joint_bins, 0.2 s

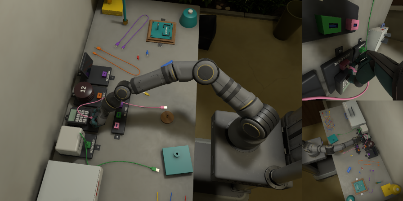R joints 38 69 53 70 -12 23 -133, 701 2 43, 79 -14 -59, -3 96 -26, 1, tips 15 29 90, 16 48 92, 6 38 52. Torso joints 542. Base. Camera 438 381 1047, 2 -44 -90, -99 -12 4

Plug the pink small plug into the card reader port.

128 128 128 128 128 128 128 0 128 128 128 128 128 128 128 128 128 128 128 128 128
